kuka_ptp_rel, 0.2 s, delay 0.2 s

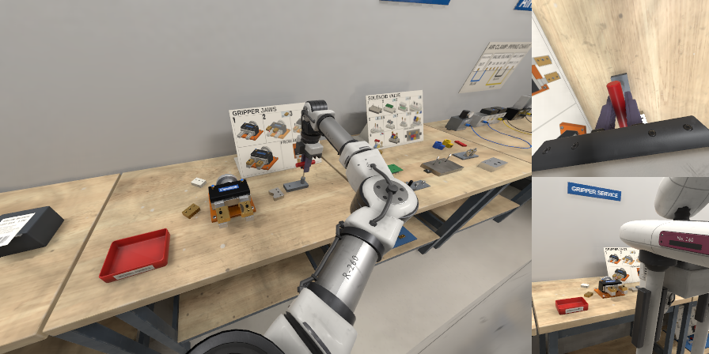R joints 72 102 -85 63 -81 99 -93, 729 -406 977, 1 0 -100, -100 7 -1, 17. Torso joints 580. Base. Camera 250 -33 1385, 73 -31 -61, -39 -92 0

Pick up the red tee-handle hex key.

PTP_REL {A1 -1.20, A2 2.34, A3 0.97, A4 -2.99, A5 1.10, A6 2.41, A7 -1.22}
GRIP(0.2)
